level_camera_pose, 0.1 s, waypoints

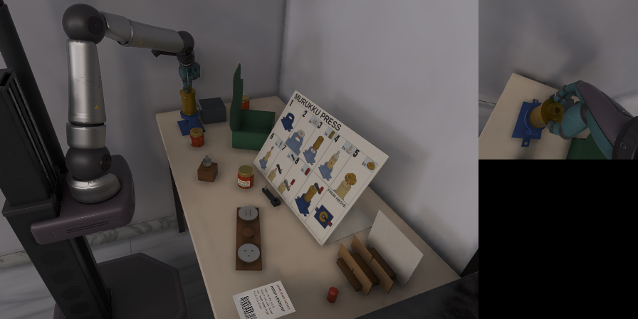R -205 544 1229, 0 100 -1, -4 1 100, 43, tips 15 18 124, 24 76 125, 6 76 125, -9 40 63, -22 39 57. Base. Camera 731, 0 59 81, 100 -1 0
R449636557500600499496501600043t500500500i500500500m500500500r500500500l500500500 B500500500

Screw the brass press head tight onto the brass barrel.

R448636558500600500412500548044t500499500m501500500r500500504l500500503 B499500500
